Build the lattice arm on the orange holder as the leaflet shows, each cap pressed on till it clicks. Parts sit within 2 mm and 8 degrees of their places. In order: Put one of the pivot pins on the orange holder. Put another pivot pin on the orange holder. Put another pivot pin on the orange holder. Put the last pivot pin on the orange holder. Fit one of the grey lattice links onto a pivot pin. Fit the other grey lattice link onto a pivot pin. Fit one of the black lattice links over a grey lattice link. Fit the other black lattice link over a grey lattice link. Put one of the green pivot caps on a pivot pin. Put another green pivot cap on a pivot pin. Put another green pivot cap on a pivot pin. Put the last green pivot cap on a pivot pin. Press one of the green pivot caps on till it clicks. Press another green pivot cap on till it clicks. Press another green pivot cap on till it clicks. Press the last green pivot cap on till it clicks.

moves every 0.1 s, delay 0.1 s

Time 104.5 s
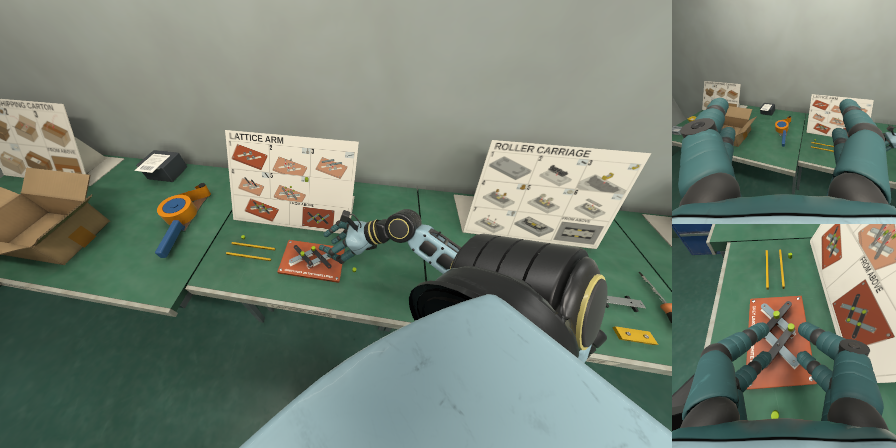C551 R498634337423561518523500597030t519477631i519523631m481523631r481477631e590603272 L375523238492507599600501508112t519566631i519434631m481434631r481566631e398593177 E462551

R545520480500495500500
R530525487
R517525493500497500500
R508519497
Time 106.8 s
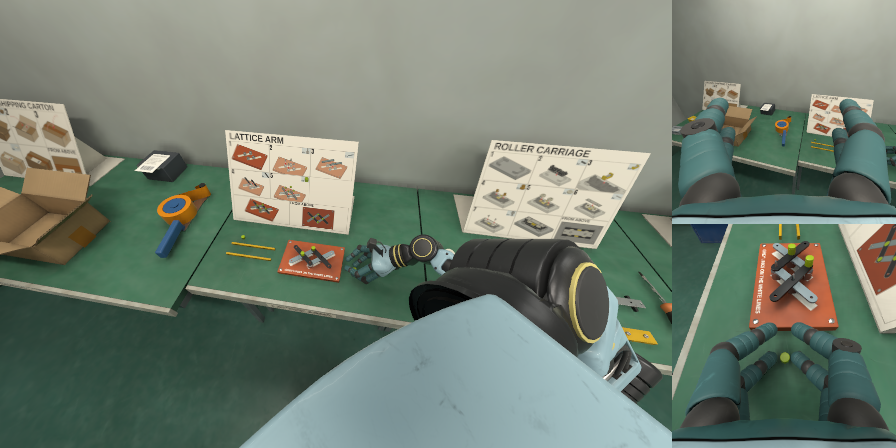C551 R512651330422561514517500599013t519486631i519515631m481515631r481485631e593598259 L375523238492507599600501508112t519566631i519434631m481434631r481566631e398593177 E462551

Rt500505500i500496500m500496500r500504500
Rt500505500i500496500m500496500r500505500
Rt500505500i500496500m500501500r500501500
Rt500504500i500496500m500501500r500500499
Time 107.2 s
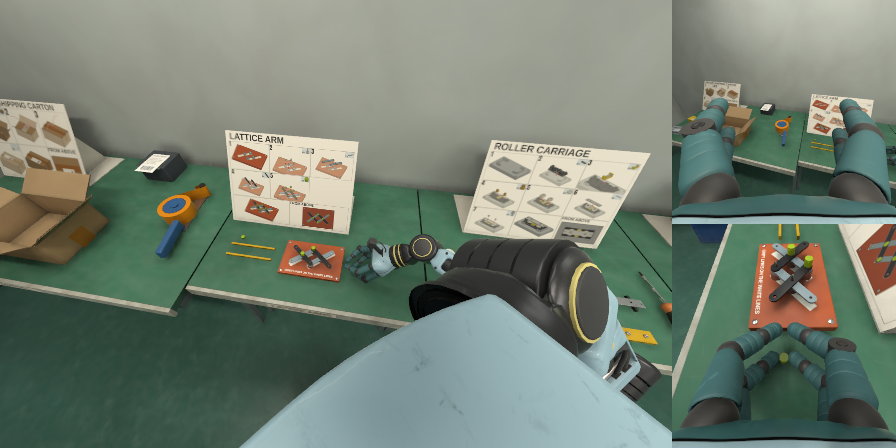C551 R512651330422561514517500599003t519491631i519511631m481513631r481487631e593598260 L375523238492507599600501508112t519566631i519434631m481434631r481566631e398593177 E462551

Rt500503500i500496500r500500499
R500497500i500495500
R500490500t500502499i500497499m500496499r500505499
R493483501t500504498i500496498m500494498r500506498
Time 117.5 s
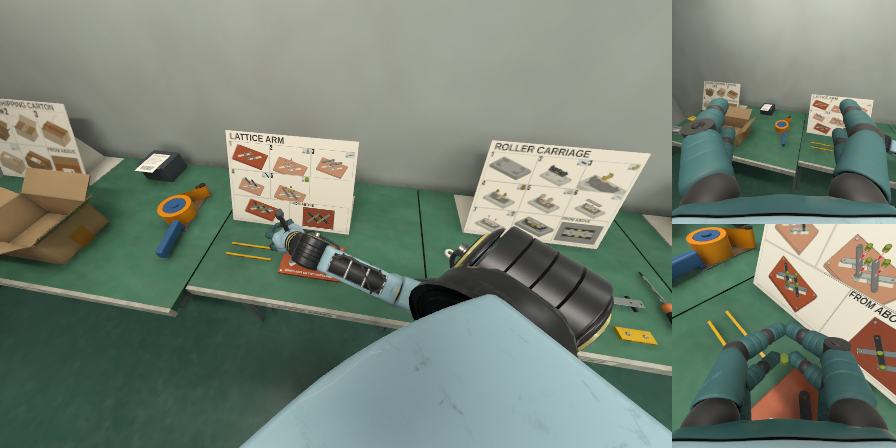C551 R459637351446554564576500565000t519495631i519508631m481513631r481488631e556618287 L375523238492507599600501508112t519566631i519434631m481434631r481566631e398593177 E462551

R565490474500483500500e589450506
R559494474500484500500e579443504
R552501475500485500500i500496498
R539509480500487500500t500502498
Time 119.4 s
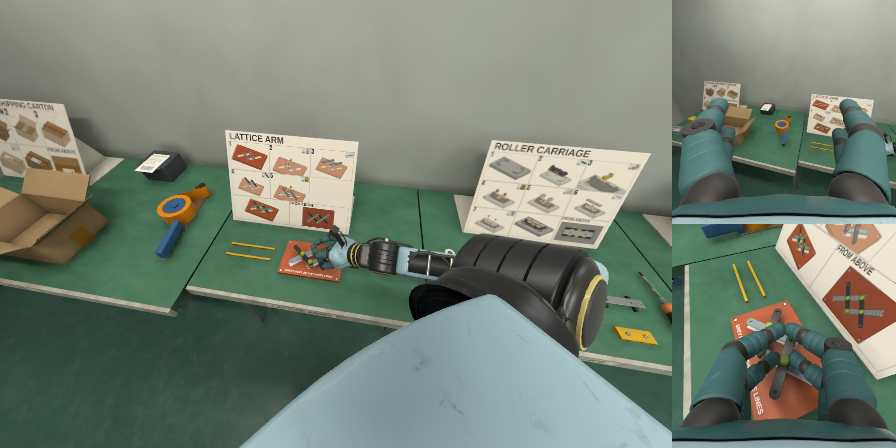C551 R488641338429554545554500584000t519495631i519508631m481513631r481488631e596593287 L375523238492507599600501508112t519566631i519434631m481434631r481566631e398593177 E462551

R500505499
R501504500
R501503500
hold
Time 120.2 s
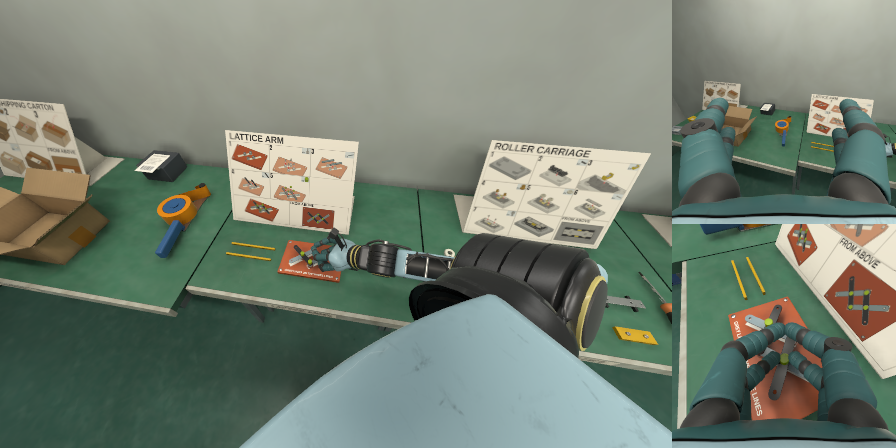C551 R488643338429554545554500584000t519495631i519508631m481513631r481488631e595594286 L375523238492507599600501508112t519566631i519434631m481434631r481566631e398593177 E462551

R501494500t500488501i500510500m500505500r500494500
R501489500500499500500t500483500i500515500m500509500r500490500
R501486499t500485500i500514501m500510500r500490500
R500486499t500491500
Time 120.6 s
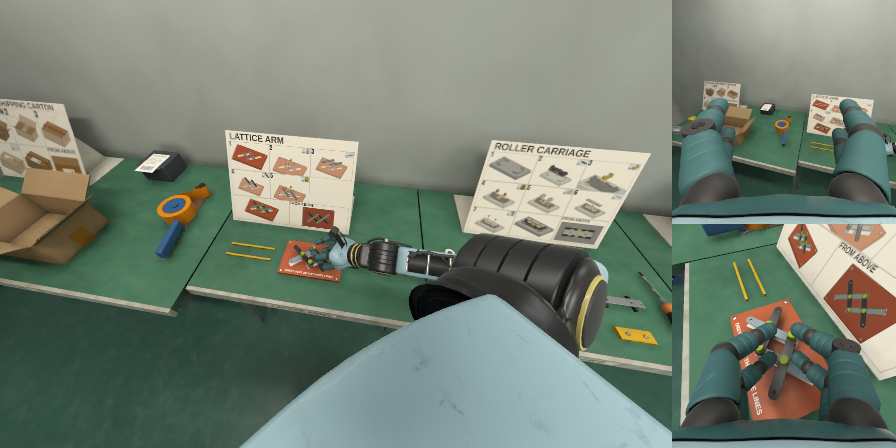C551 R488641338429554544553500585019t519482631i519517631m481517631r481482631e596593287 L375523238492507599600501508112t519566631i519434631m481434631r481566631e398593177 E462551

R500490499r500497500
Rt500499500i500501500m500501500
Rt500501500
Rt500501500
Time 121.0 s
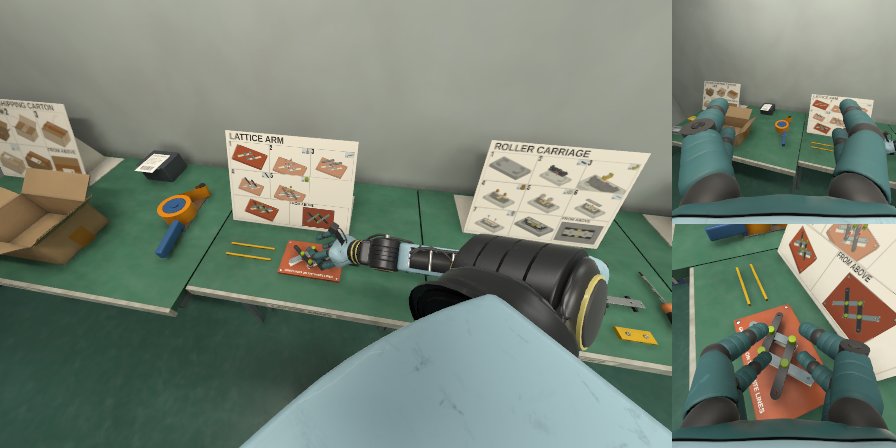C551 R487638338429554544552500585030t519477631i519523631m481523631r481478631e597591289 L375523238492507599600501508112t519566631i519434631m481434631r481566631e398593177 E462551

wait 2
R501500500500498500500t500505500i500495500m500496500r500504500
R501500500500496500500
R501501500500494499500t500505500i500495500m500496500r500504500
R501501500499492499500t500505500i500495500m500496500r500504500
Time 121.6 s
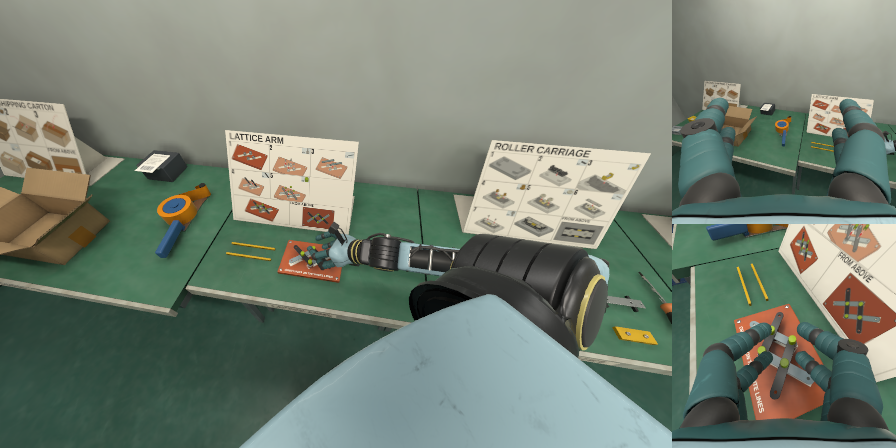C551 R487638338428554543551500586023t519481631i519520631m481520631r481480631e597590290 L375523238492507599600501508112t519566631i519434631m481434631r481566631e398593177 E462551

R501501500499491499500t500505500i500495500m500496500r500504500
R501502500499491499500t500505500i500495500m500496500r500504500
R501502500500491499500t500505500i500495500m500496500r500504500
R501501500500491499500t500505500i500495500m500496500r500504500
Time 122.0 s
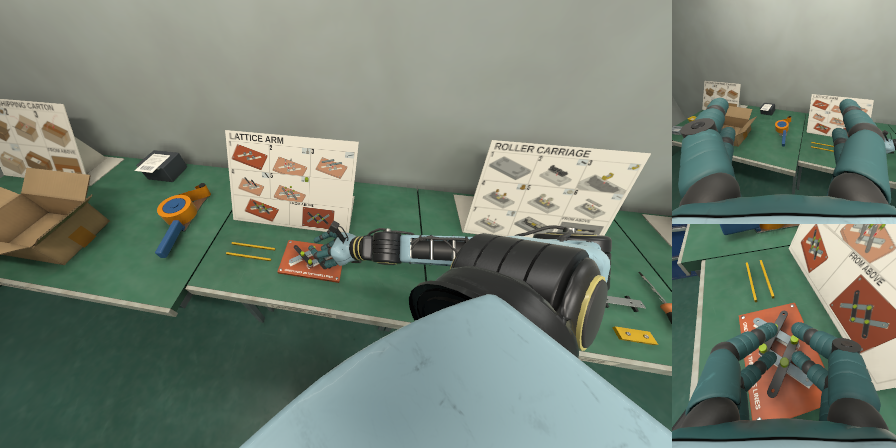C551 R487639338425556535543500590012t519487631i519515631m481516631r481484631e598584297 L375523238492507599600501508112t519566631i519434631m481434631r481566631e398593177 E462551

R501501499500490499500t500505500i500495500m500496500r500504500
R501501500499491499500t500505500i500495500m500496500r500504500
R501503500500493499500t500505500i500495500m500496500r500504500
R501506500i500495500m500496500r500504500
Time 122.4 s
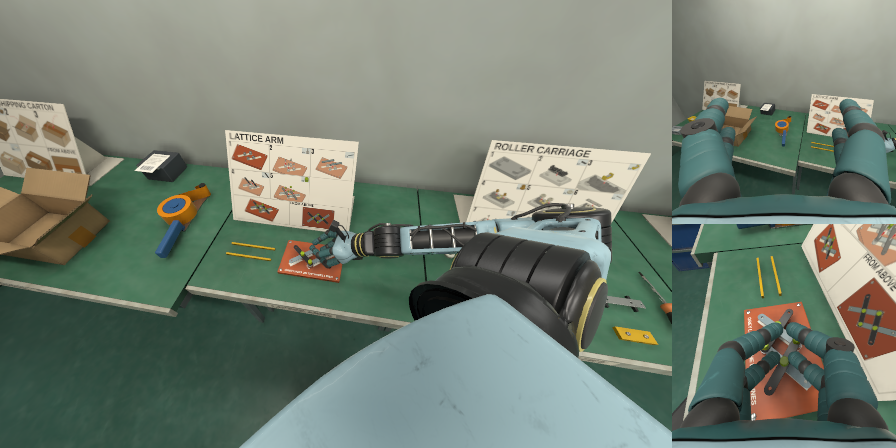C551 R487640338422557527533500594001t519492631i519510631m481512631r481488631e597577304 L375523238492507599600501508112t519566631i519434631m481434631r481566631e398593177 E462551

R500509500t500501500i500497500m500501500r500499500
R499510500t500506497i500491496m500492497r500508497
R499510500t500505498i500494497m500496498r500505498
R499509500i500494497
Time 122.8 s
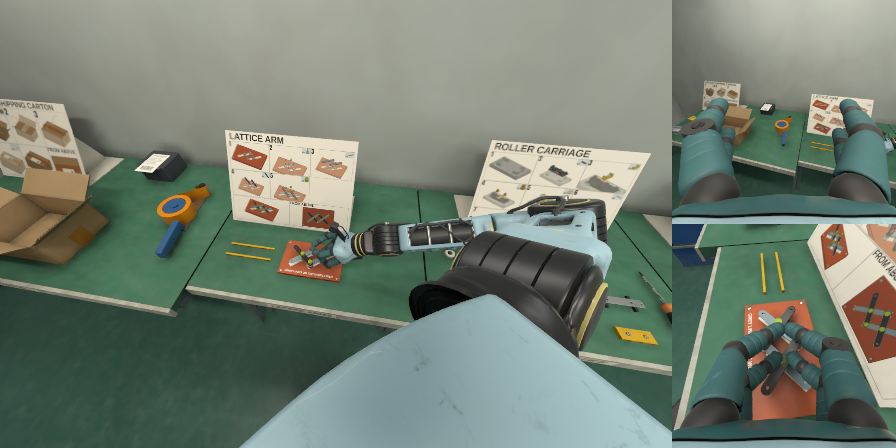C551 R487642338422557525530500595000t519494631i519507632m481509630r481491630e596576306 L375523238492507599600501508112t519566631i519434631m481434631r481566631e398593177 E462551

R500509500m500496499r500504499
R500506501
R502499501
R503491501t500503498
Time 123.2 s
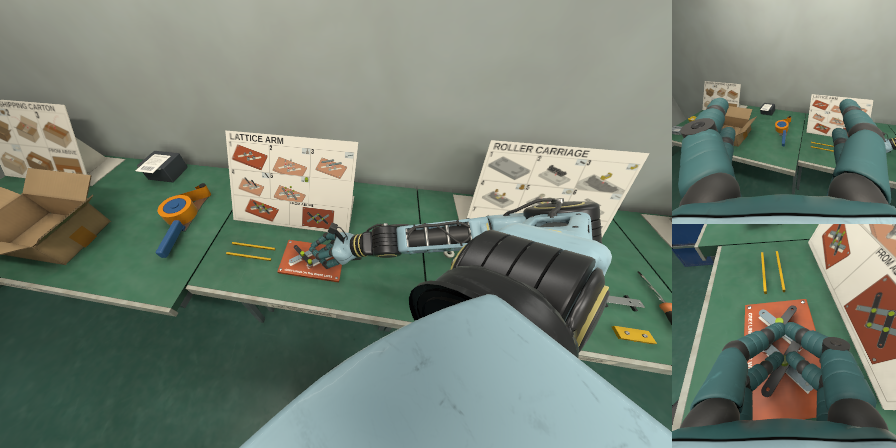C551 R486643339421557525530499596000t519495631i519507631m481510630r481492630e595578307 L375523238492507599600501508112t519566631i519434631m481434631r481566631e398593178 E462551

R498487506i500495497
R491486512
R485491518i500495498
R483497520t500503499
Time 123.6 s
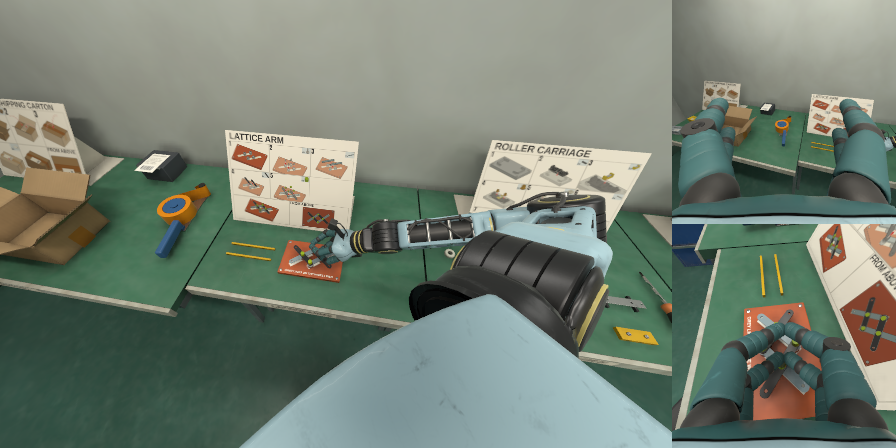C551 R486640339422557524530500595000t519495631i519507631m481507630r481493630e596575308 L375523238492507599600501508112t519566631i519434631m481434631r481566631e398593177 E462551

R487504515i500495498
R493508508t500502499
R498511502
R499511499
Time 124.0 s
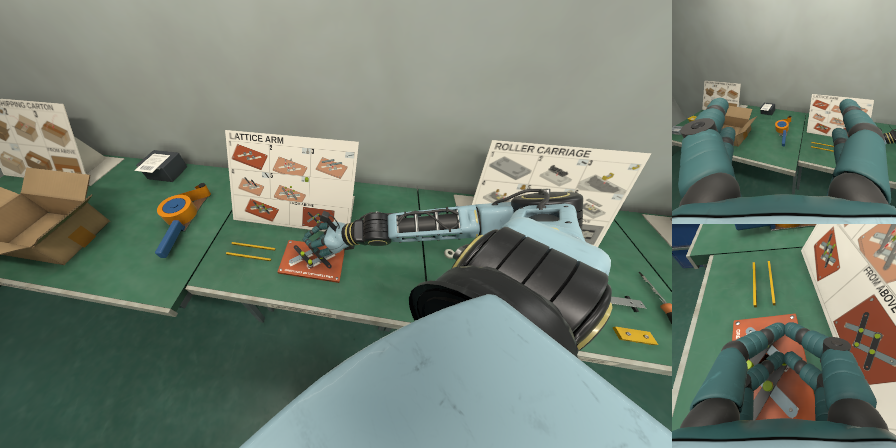C551 R482640345422557525530500595000t519495631i519507631m481507630r481493630e592577312 L375523238492507599600501508112t519566631i519434631m481434631r481566631e398593177 E462551

R499510500i500496498
R499510500
hold
R500507500
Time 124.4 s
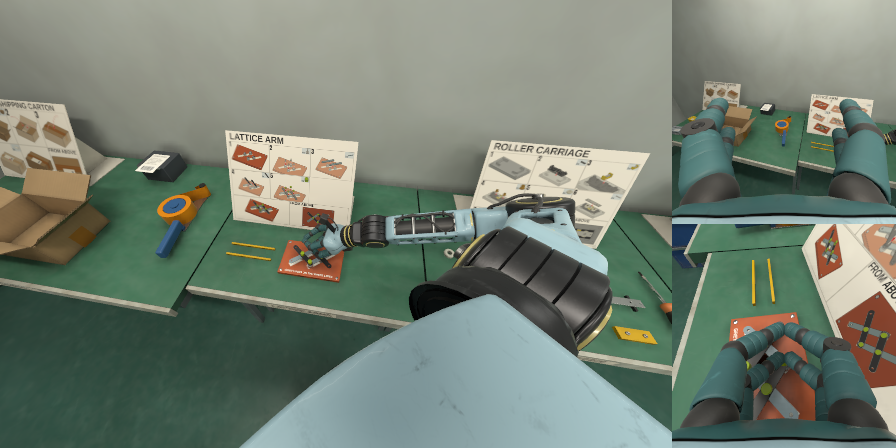C551 R481642346421557525530500596000t519495631i519507631m481507630r481494630e590580312 L375523238492507599600501508112t519566631i519434631m481434631r481566631e398593178 E462551

R501500500
R502492499
R496488496t500502499e501495502
R488486491
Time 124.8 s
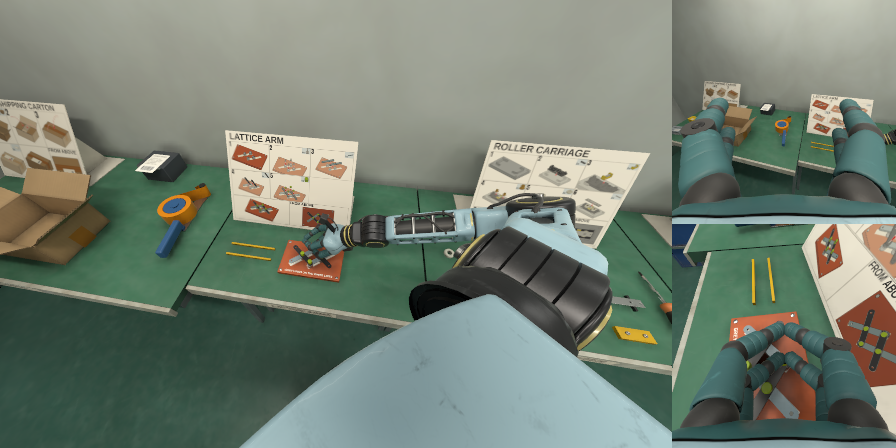C551 R481642345422557525530500595000t519495631i519507631m481507630r481494630e591579312 L375523238492507599600501508112t519566631i519434631m481434631r481566631e398593177 E462551

R480490487
R478497484
R483504488
R491509493
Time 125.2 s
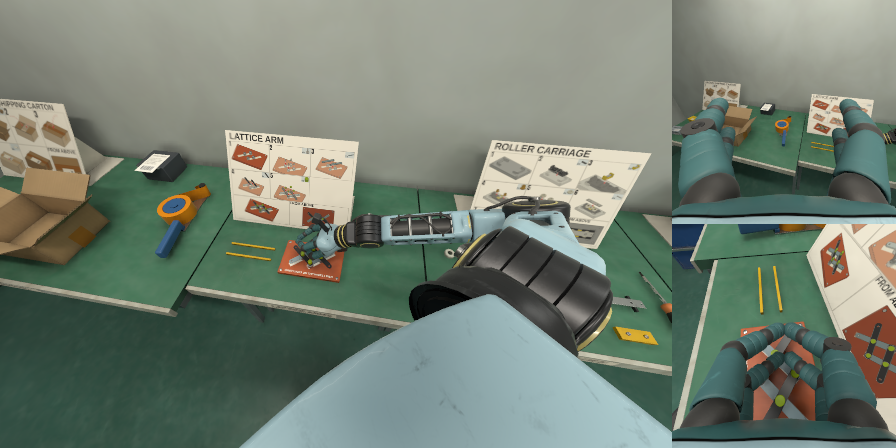C551 R476639342422557525530500595000t519494631i519507631m481507630r481493630e589583311 L375523238492507599600501508112t519566631i519434631m481434631r481566631e398593177 E462551

R497511498
R499512500
R499511500i500497498
R499510500t500502499
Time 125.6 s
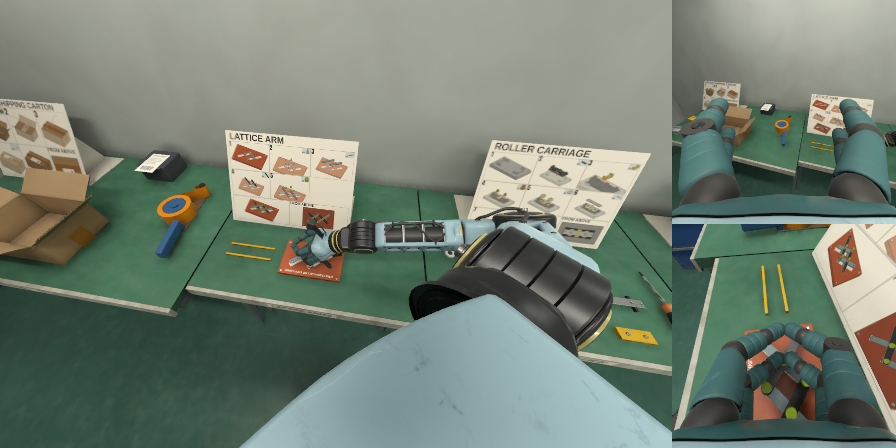C551 R473642340422557525530500595000t519494631i519507631m481507630r481493630e587587310 L375523238492507599600501508112t519566631i519434631m481434631r481566631e398593177 E462551

hold
R500507501
R501500501
R504493499
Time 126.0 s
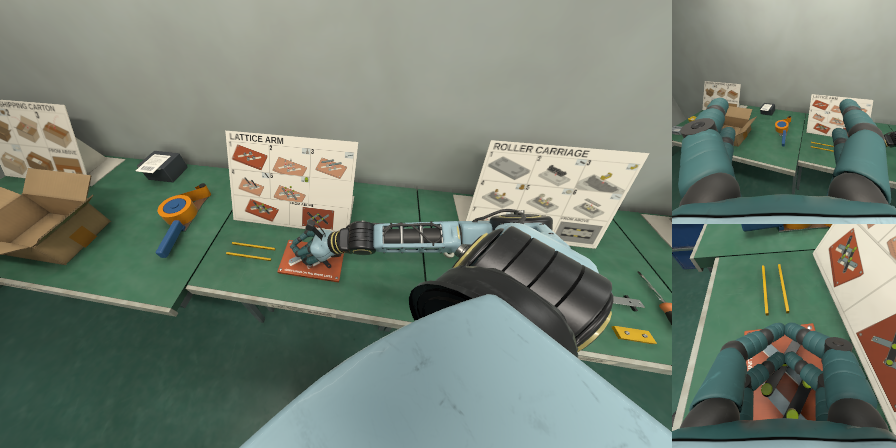C551 R472643341421557525530499596000t519495630i519508630m481507630r481494629e586588311 L375523238492507599600501508112t519566631i519434631m481434631r481566631e398593178 E462551

R508488494
R513486487
R517490480
R519497478
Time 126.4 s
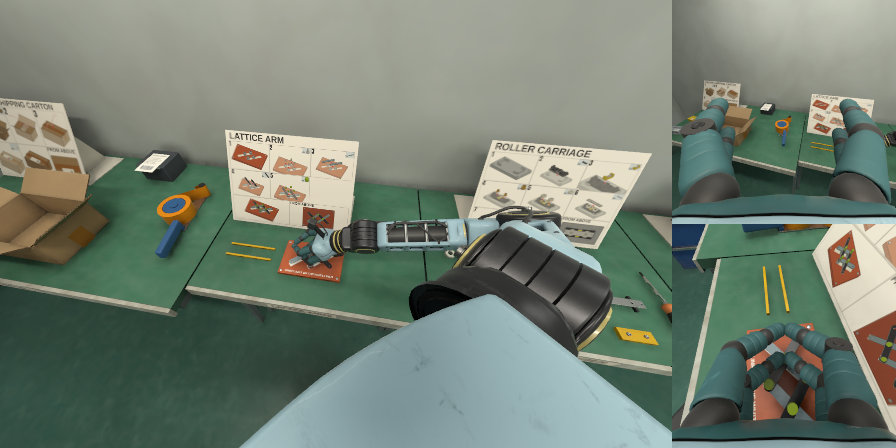C551 R475640339422557525530500595000t519495630i519508630m481507630r481493630e589585309 L375523238492507599600501508112t519566631i519434631m481434631r481566631e398593176 E462551

R514504484500500500500
R508509491
R501512497
R499512499
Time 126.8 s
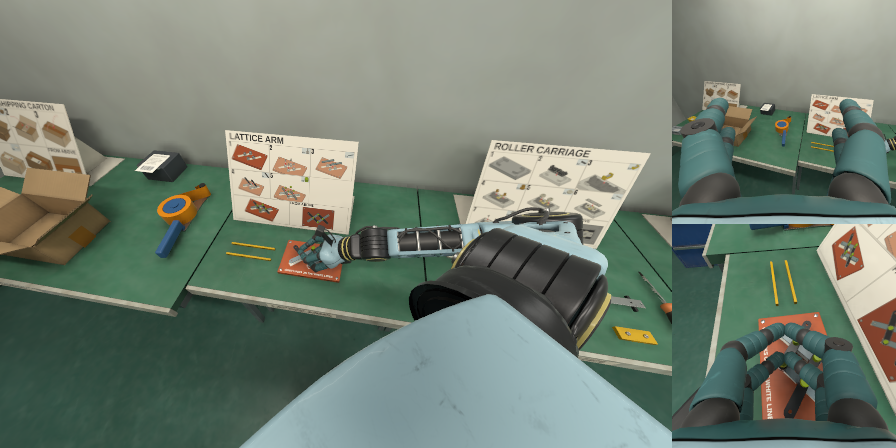C551 R479640333422557525530500595000t519495630i519508630m481507630r481493630e593583306 L375523238492507599600501508112t519566631i519434631m481434631r481566631e398593177 E462551

R498511500
R499510500
hold
R500507501
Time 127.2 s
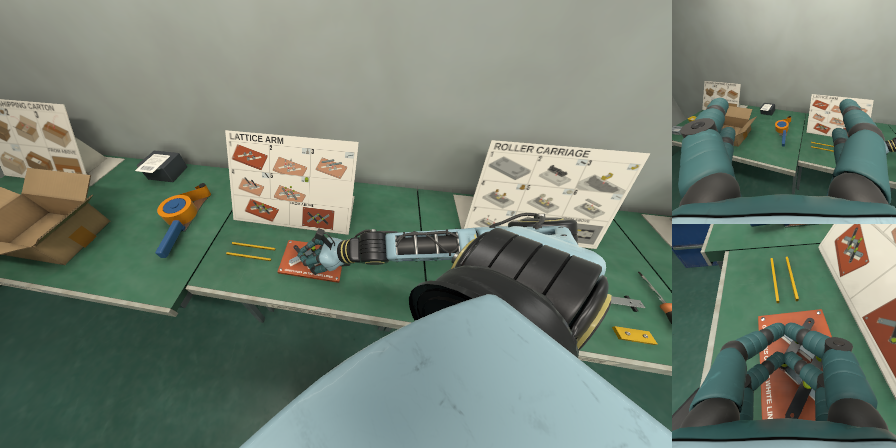C551 R478643334422557525530500595000t519495630i519508630m481507630r481494630e592586305 L375523238492507599600501508112t519566631i519434631m481434631r481566631e398593177 E462551

R502500500e501496503
R503492500
R505485499
R506479499
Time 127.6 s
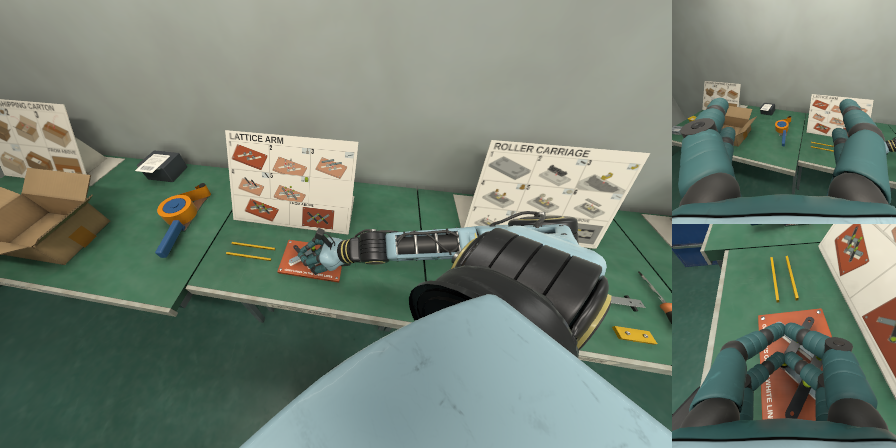C551 R479642333422557525530500595000t519495630i519508630m481507630r481494630e593584306 L375523238492507599600501508112t519566631i519434631m481434631r481566631e398593177 E462551

R509479497
R510483497
R509489496
R507493497
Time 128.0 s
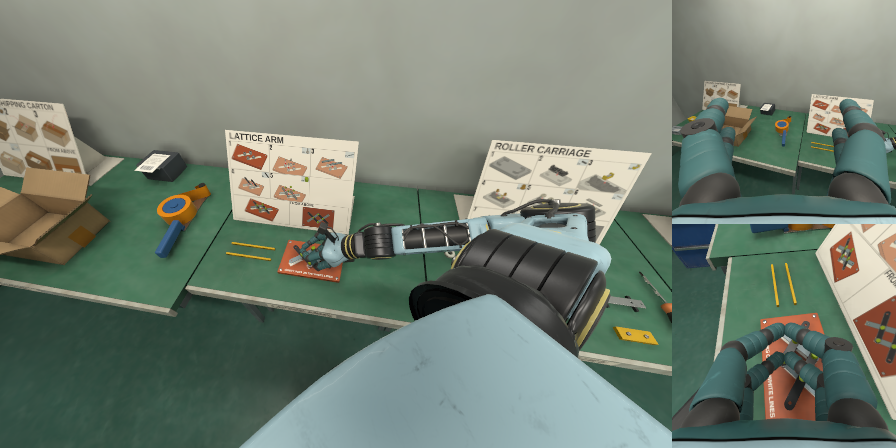C551 R481636333422557525530500595000t519495630i519508630m481507630r481493630e595578307 L375523238492507599600501508112t519566631i519434631m481434631r481566631e398593177 E462551

R505496498
hold
hold
hold
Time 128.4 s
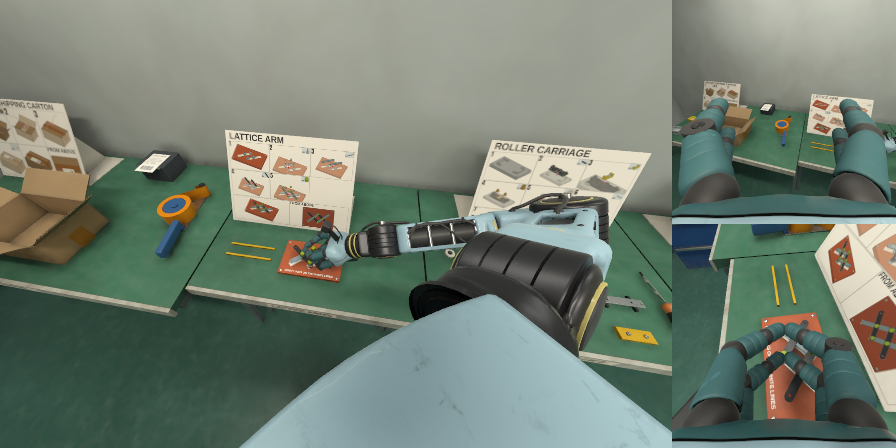C551 R483634332422557524530500595000t519495630i519508630m481507630r481493630e597575307 L375523238492507599600501508112t519566631i519434631m481434631r481566631e398593177 E462551

hold
R507499497t500498500i500500499m500501500r500499500
R514497494t500485502i500513502m500512502r500487502
R525494488t500471502i500527502m500525502r500474502
R533492485t500470500i500530501m500528501r500472501e523482468
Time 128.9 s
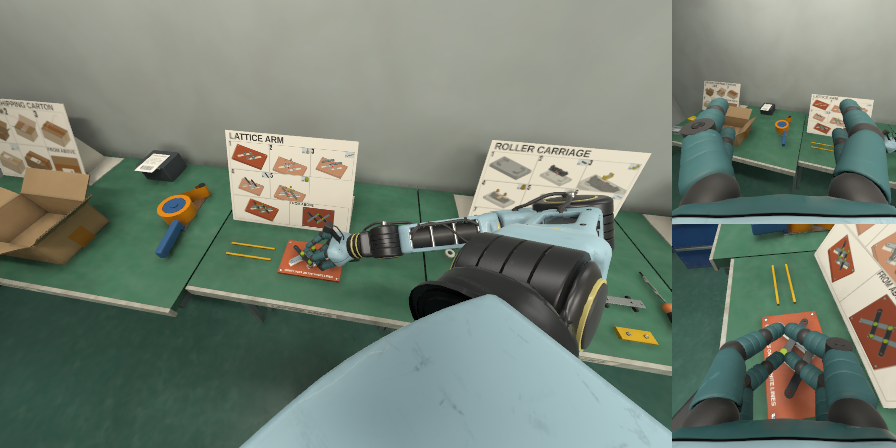C551 R485634331422557525530500595002t519491631i519509630m481509630r481491630e598573306 L375523238492507599600501508112t519566631i519434631m481434631r481566631e398593177 E462551

R536492485i500522500e528495446
R537493487500501499500i500511499m500512499e525514422
R534493488r500495499e516527408
R529493487e506529409
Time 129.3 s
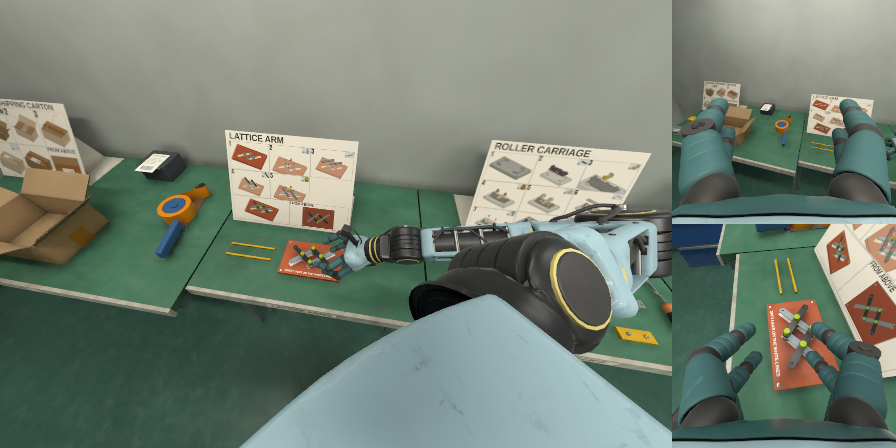C551 R495631327422558525530500595059t519462631i519537632m481535632r481465632e606570292 L375523238492507599600501508112t519566631i519434631m481434631r481566631e398593177 E462551

R522493488500499501500t500501500e498524424
R514495491e494517448
R508497495i500499500e494511469
hold
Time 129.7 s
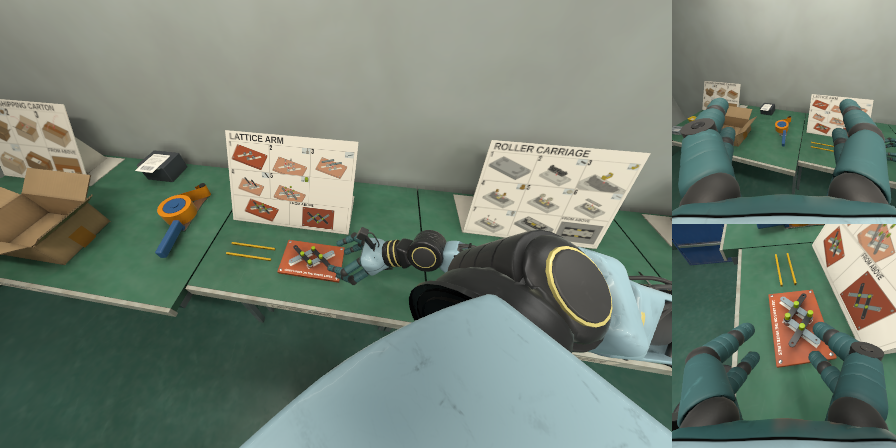C551 R503629323422558525530500595060t519462631i519538631m481537631r481463631e606578266 L375523238492507599600501508112t519566631i519434631m481434631r481566631e398593177 E462551

R501500500500500501500
hold
hold
hold
